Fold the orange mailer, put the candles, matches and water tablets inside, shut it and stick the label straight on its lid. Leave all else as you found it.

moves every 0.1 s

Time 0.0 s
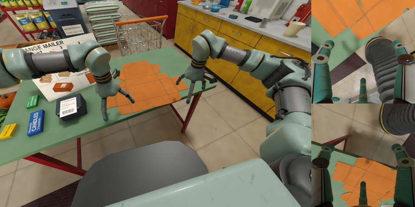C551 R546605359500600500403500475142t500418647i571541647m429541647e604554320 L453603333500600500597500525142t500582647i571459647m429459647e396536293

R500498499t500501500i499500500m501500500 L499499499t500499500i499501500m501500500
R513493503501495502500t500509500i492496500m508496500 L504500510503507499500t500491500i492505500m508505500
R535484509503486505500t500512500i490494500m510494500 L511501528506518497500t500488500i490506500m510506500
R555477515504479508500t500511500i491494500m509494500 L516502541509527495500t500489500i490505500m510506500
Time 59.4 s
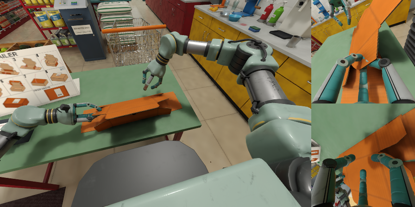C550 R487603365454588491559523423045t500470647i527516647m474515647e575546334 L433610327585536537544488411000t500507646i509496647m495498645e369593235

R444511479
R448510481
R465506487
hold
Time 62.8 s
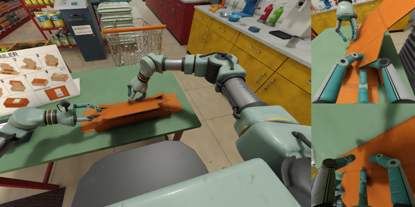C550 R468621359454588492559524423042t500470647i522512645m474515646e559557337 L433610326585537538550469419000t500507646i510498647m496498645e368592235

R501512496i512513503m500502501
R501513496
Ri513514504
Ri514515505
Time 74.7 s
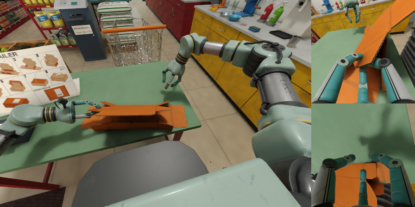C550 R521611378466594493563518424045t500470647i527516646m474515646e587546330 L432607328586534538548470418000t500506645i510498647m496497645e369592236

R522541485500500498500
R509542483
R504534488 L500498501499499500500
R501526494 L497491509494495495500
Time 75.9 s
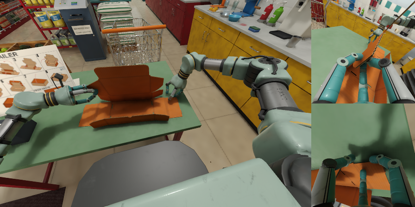C550 R525629373467594494563517424041t500470647i522513644m474515646e592556328 L426596350584520551544421457000t500506645i510498647m496498645e373593249

Ri510504505 L492493531483489485500
L495495521489492490500
Ri511504505 Li463517468
Ri512505505
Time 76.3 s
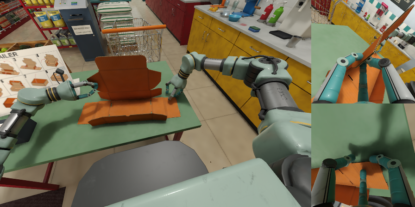C550 R525629373467594494563517424042t500470647i522514646m474515646e592556328 L424595358582518555538412472000t500506645i511498647m496498645e375592255

Ri513505505 L500498499
Ri514505504
Ri514505504
Ri515506504
Ri516506504 L500499501
L499499501
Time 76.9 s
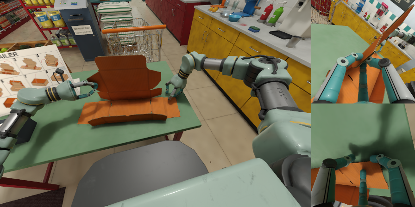C550 R525629373467594494563517424042t500470647i523514646m474515646e592556328 L424595358582518555538412471000t500506645i511498647m496498645e375592255

Ri517506504 L500499501500499499500
L500499500
Ri518506504
Ri518507504
Ri518507504
Ri519507504 L501499500500500500500t500481487i469514475m524514479
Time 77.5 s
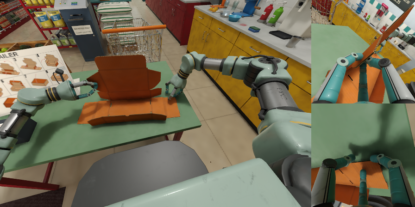C550 R524629373467594494563517424043t500470647i524514646m474515646e592556328 L424595358581517555538412472000t500506645i511498647m496498645e376592255

Lt500509499i494499494m498499497
Ri520507504 Lt500537503i529480501m471483504
Lt500550502i538474500m457475503
Lt500541500i540475499m459476502
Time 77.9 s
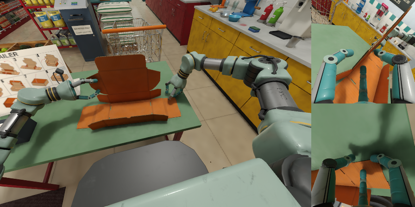C550 R524629373467594494563517424043t500470647i524515646m474515646e592556329 L424595358581517555538412472070t500547648i538479648m466481648e376592255

Ri520507504 Lt500521498i522486498m474485498
Ri521507504 Li509495498m488493498
Lt500502500i502499500
Ri521508504 Lm499499500
Ri522508504
hold
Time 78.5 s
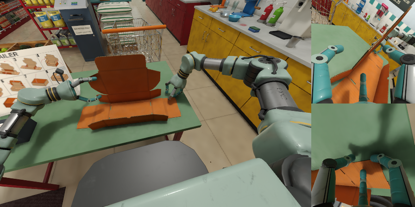C550 R524629373467594494563517424044t500470647i525515646m474515646e592556329 L424595358581517555538412472103t500560647i552470647m448470647e376592255

hold
Ri522508504
Ri523508504
L495499498
L485499495
L475499492
Ri524508503 L471499491
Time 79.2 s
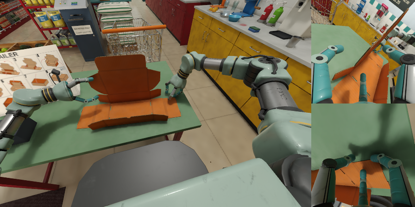C550 R524629373467594494563517424044t500470647i525515646m474515646e592556329 L420595357581517556538412472103t500560647i552470647m448470647e374591254

L471499491
L471499491
Ri524508504 L477499493
hold
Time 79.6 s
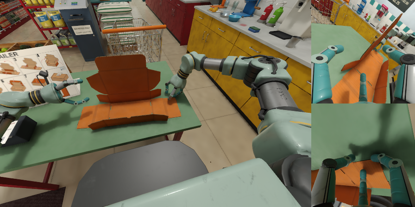C550 R524629373467594494563517424044t500470647i526515646m474515646e592556329 L409595354581517556538412472103t500560647i552470647m448470647e372589251

L497498499
hold
hold
L502499500
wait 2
L503500500
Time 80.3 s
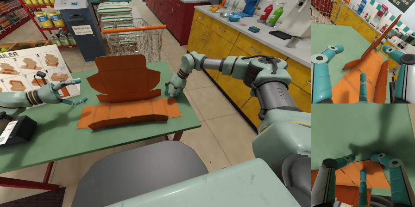C550 R524629373467594494563517424044t500470647i526515646m474515646e592556329 L407595353581517555538412472103t500560647i552470647m448470647e372589251

hold
hold
hold
R496496484496514498500t500496500i528511503m496502500 L491508502496505508500
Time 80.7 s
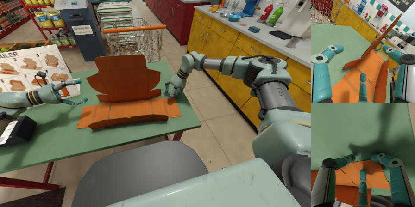C550 R524628373467594494562517424045t500470647i527515646m474515646e592556329 L407595353582517555538412472103t500560647i552470647m448470647e372589251

R489486469492527494500t500487500i537516501m489506500 L480518503493511516500
R483478456489538492500t500486500i537520498m488507500 L476526504490515522500
R480473452488542492500i523517495m491505500 L483532503489516523500
R478467451489544492500i493500499 L494535503489516523500
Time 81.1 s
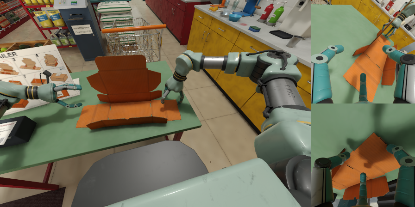C551 R519622359473596495528503404089t500456647i564532646m463521647e594550327 L400605354582541539553419473103t500560647i552470647m448470647e373578263

R477464451490546491500i478492501 L508536504489516521500
R474464452490547491500i477491501 L519535505490514519500
R466463460491549491500i486494500e466506515 L519524504493510513500
R456462470492551490500e451505519
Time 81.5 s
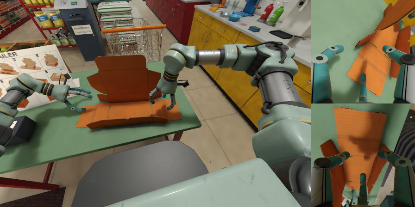C551 R507607342483599497461491408075t500455647i541523647m462522647e588545330 L404619355575564517566430472103t500560647i552470647m448470647e382573278

R447463485493553490500e433498521
R441465500495553490500e423484518
R439474512497553491500e422483512
R442489516499552492500e425491506
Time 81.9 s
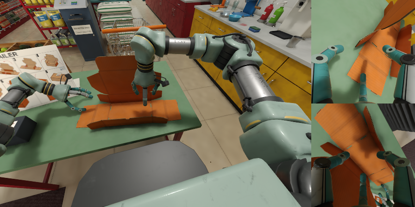C551 R486597342495600499411495454074t500455647i540523647m462522647e563542336 L405619355575564517566431472103t500560647i552470647m448470647e383572278

R460518513500541494500e443512503
R479543506501528496500 Le504500504
R496560502500514498500
R502562500
